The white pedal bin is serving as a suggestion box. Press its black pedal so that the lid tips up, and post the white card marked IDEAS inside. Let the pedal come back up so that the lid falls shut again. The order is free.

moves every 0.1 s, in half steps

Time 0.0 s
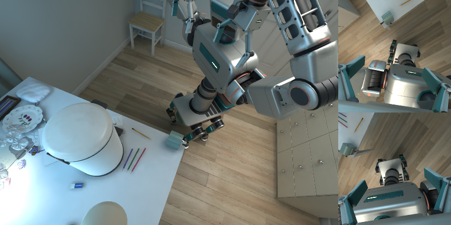C558 R526600436500600500461500592144e506570510 L566590372500600500461500592144e608569314

R500500500500500500460 L500500500500500500460
R491512492499500501460 L490512496500502503460
R479532479499502504460 L471532490499504507460
R463558464498504506465 L449558482498506511460
R446578449499504507500 L431578476498508514460
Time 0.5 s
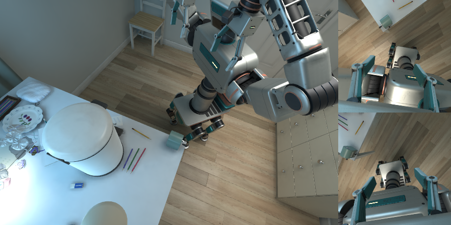C558 R522606432498600499463500593100e503572508 L561596371496600499463499593104e605572311

R437590441498504509500 L419592474497510516460
R435598437496504510500 L415598472497510519460
R434600436496506510500 L411600471497510519460
R434602436496506510500 L409600470497510521460
R432602434496506510500 L409602470497510521460
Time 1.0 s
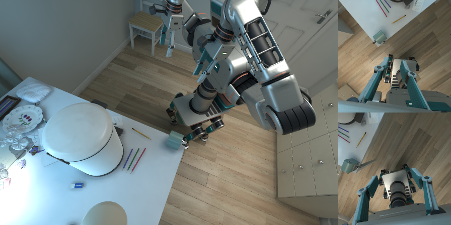C558 R509626419491600498466499594089e494581500 L543616365483599498470497595021e595585302

R432602434495504512500 L411602471497512521467
R434602436495504512500 L412600470495512520500
R432602434495504512500 L410600468495510520500
R432602434496506510500 L409600470495510520500
R432602434496506510500e472560453 L409602470497510521500
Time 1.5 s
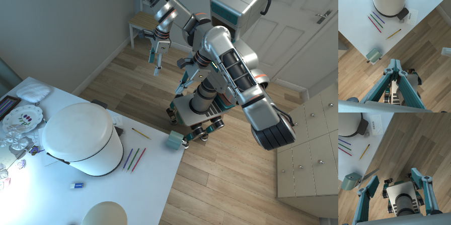C558 R495647406484599497470498595089e487592491 L525637359470595497478497598000e590599295

R432602434495506512500e473564452 L411602471497512521500e493550481
R432602434495506512500 L412602470497512521500
R434602436495504512500 L412602470495512520500e480582477
R432602434495504512500 L412602470497510521500
R432602434495504512500 L410602468497510521500
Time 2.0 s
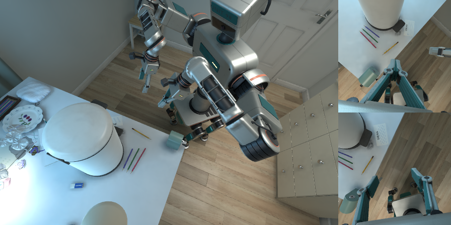C558 R481668393477597495473499596089e483605480 L506658353457590498486496599000e586614290

R430602435495506512500 L408602469497510521500
R433600437495506512500 L410600468495512520500
R433602437496506510500 L410602468495510520500
R430604440495504509500 L410602468495510520500
R430604446495504509500 L413604471495510520500
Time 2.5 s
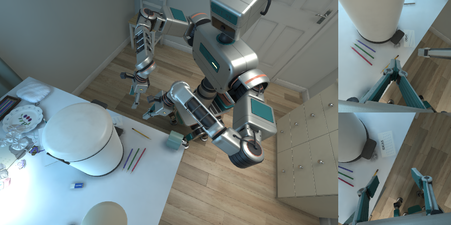C558 R467689380470595494477499597089e483618469 L488679347445583499495497600000e583629288

R434602454e502578459 L416598474495510520500
R437598463498502506500e504578466 L422596476497508519500
R440594471 L428592479497508516500
R442590478499500504500 L432588483498506514500
R448580483 L440578486498506511500
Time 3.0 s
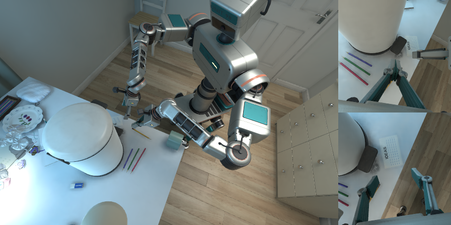C558 R454709373468594493478499598089e484633461 L473698343436577501501499600000e580643288

R457568488497500503500 L450566487498504509500
R468548493 L464546489499502507500
hold
R493510499 L493510499
hold
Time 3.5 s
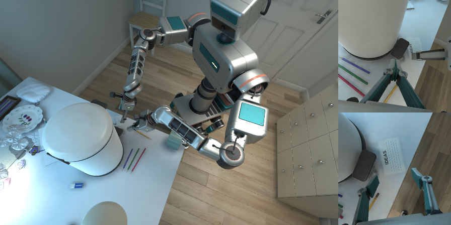C558 R450716372467594492478500598089e484640459 L467705342433574502502500600000e578649290

hold
hold
R499504499
R487524494
R472548489
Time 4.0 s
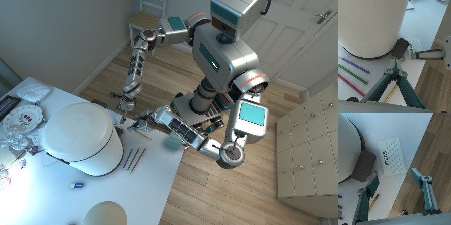C558 R449717372467594492478500598089e485640458 L467705342433574502502500600000e578649290

R462566485
R459570485500500500500
R467562489
R474552493
R483532495
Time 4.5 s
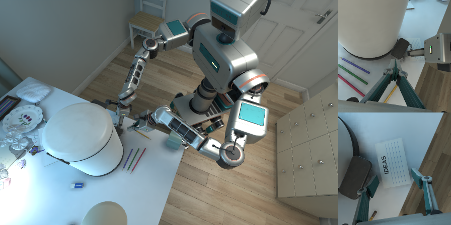C558 R442731369467594493478500598090e489650452 L467705342433574502502500600000e578649290

R491516498
R493514499500500500484
hold
hold
hold
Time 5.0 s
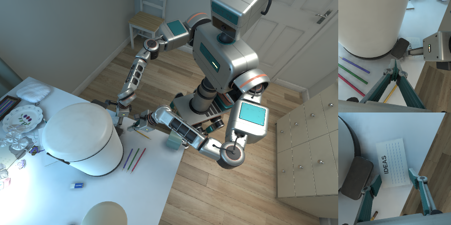C558 R442730368467594493478500598075e490650451 L467705342433574502502500600000e578649290

hold
hold
R495516506
R499504513
R507488522
R516460533
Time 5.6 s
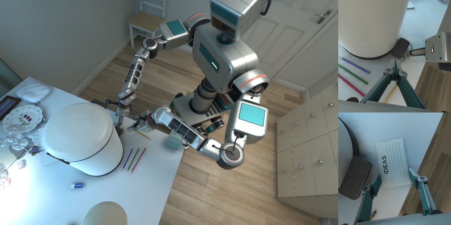C558 R442730369467594493478500598075e489650453 L467706342433574502502500600000e578650290

R523430537
R529402534
R532396534e473430551
R527404530
R523418526
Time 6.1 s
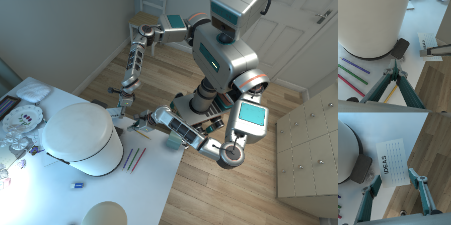C558 R447711377467594492478500598075e482637463 L467705342433574502502500600000e578649290

R515446516
R509472508
hold
hold
hold
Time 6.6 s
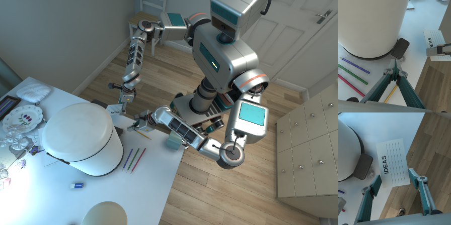C558 R449706378467594493478500598075e481632466 L467705342433574502502500600000e578649290

hold
R493476505498494506500 L483506504499498499500
R485450511495488509500 L462512509499496499500
R477418517490480515500 L439520515500494497500
R474400520488476516500 L422526522500492497500
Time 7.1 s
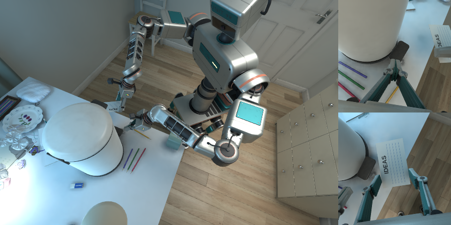C558 R447697380463592487471502596075e480628470 L461707343434575500500500600000e573650293

R474386517486472519500 L413532522500490497500
R474380514487470521500e486454576 L409532524500488497500
R477378511486468522500e490456574 L418534520500490497500
R478376507486468522500e493462571 L430538518499490499500
R480376501484468524500e497462567 L455544511
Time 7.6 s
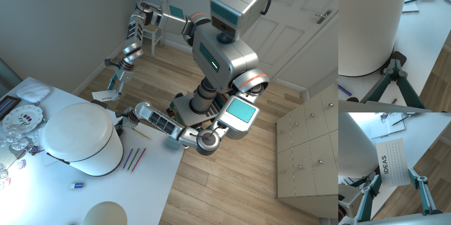C558 R442673383454583469451505587075e477618486 L444714347436577495493500600000e558653305

R484376497484466524500 L478548507
R487378491484466524500 L492546500
R489382488484466524500 L499538499
R492386485484468524500 L500532500
R492398482484470521500 L500540500
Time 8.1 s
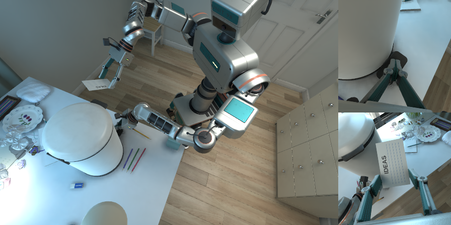C558 R440648381451570449431504572075e477612497 L442719348435575494492501600000e555657308

R492416482487474518500 L500548500
R492434485491480513500 L500554500
R494456489495488509500 L500554500501500496500
R495478493496494504500 L500552500
R496492496 L500544500
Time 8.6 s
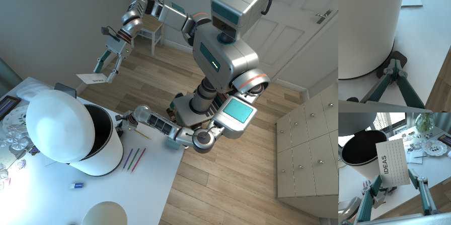C558 R439637378452564440423502564075e478611500 L442725348435575494492501600000e555660309

hold
hold
L501518501
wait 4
R496502499
hold
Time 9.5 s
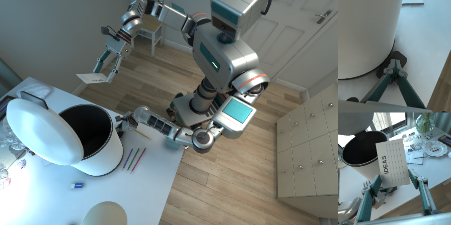C558 R439637378452563440423502564075e478611500 L442726348435576494492501600000e555661309

R496504499
hold
hold
hold
R497502473500498500500
R496500448499498501500
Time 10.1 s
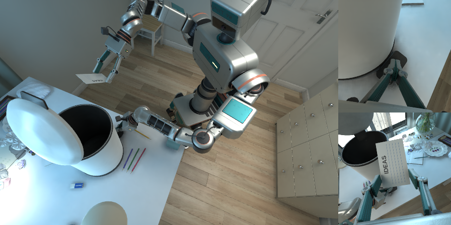C558 R438637378452563440423502564075e477611500 L442726348435576494492501600000e555661309

R495502415499496501500
R497502395499496504500
R496502384497496503500
R496500376496496504500
R495500373496496504500
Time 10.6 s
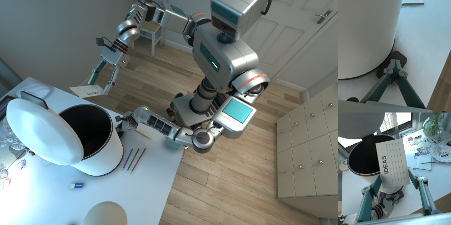C558 R438637358452562438421501561075e480612481 L442726348435576494492501600000e555661309

R495500373496494504500
R496504376498494506500
R494506380
R493522397496496504500
R491536420497498503500
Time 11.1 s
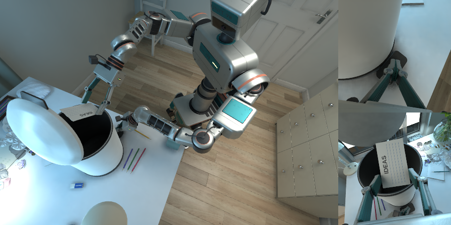C558 R437638333453560435419500558075e491615455 L442726348435576494492501600000e555661309

R488550447
R488548468
R492536482
hold
R497508497
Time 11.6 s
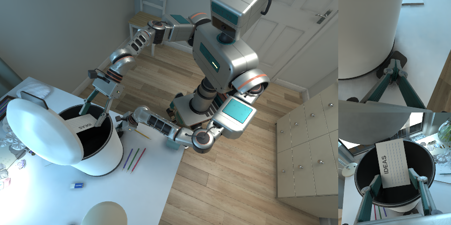C558 R436645326453559434419500558075e495621446 L442726348435576494492501600000e555661309

hold
hold
hold
R497502500500500500519
hold
hold
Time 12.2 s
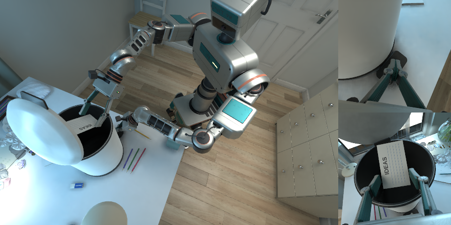C558 R436646326453559434419500558086e495621447 L442726348435576494492501600000e555661309

hold
hold
hold
R500490506
R505470515
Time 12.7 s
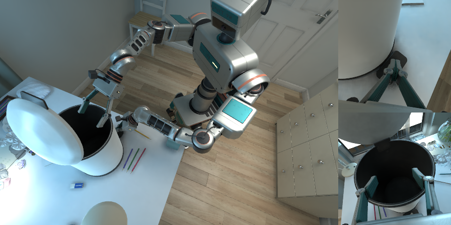C558 R436645326453559434419500558094e495621447 L442726348435576494492501600000e555661309

R511450539e470472548
R518444567
R520452595 L501510501
R518468615 L501494501
R519482626501500499540 L501478501
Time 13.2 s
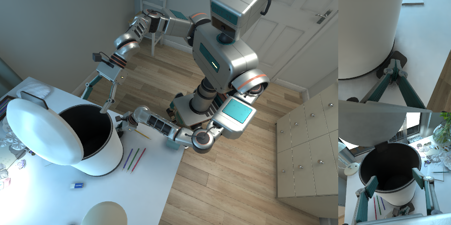C558 R439636340452558434419499558094e486614464 L442726348435576494492501600000e555661309

R519490632501500499540 L501460501
R520492631501498499540 L501444501
R521496623501498499536 L506444502
R516500608 L519446512
R514500587 L538444523e514472481
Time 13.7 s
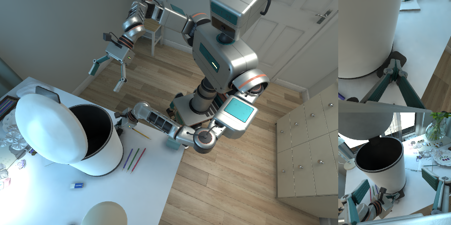C558 R443633365453558434419500558139e478611491 L443717349436576494492501600000e555655307

R511500560 L557440535500500500540
R506502532 L572438545500500500540
R502504513 L572442545500500500540
L565452539501500499540
L545466527501500499540
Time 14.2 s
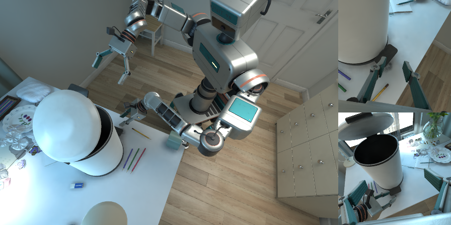C558 R444633373453559434418500558143e478610499 L456704357435576494492500600049e559647302

L526482515500500497540
L510494506499500499540
L503500503500500500540
L501502501500500500540
L500502500500500500529
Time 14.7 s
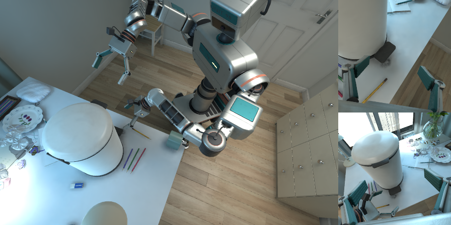C558 R444633373453559434418500558143e478610499 L459702358436576494492501600140e560645302

L500502500
hold
hold
R501500501 L499502501
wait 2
L500502500
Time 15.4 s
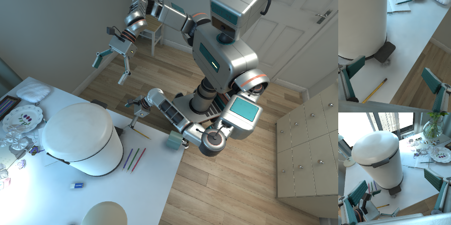C558 R445633373453559434418500558143e478610499 L459702359436576494492501600144e560645302

hold
hold
hold
hold
hold
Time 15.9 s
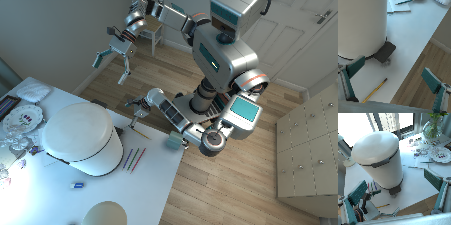C558 R445633373453559434418500558143e478610499 L459702359436576494492501600144e560646302

hold
hold
hold
hold
hold
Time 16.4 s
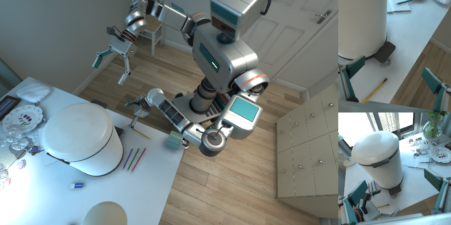C558 R445633373453559434418500558143e478610499 L459702359436576494492501600144e560646302

done
